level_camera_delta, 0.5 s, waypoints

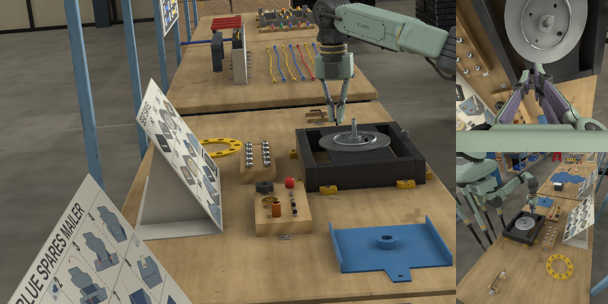R 223 454 1712, -1 100 -1, 96 0 -29, 8. Base. Camera 614, -3 29 96, 100 9 0

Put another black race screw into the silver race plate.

R523554544501517499492
